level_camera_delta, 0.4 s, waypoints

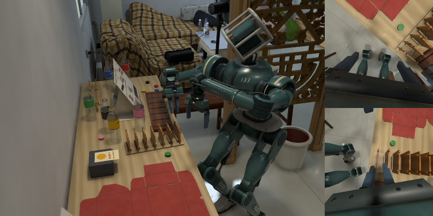R 33 803 1427, 9 88 -47, -86 -17 -48, 22. L 135 765 1256, 0 100 0, -61 0 79, 110. Base. Camera 971, -2 48 88, 100 4 0

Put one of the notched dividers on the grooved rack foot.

R510530463525532489500 L500500500500500500500 B500500500
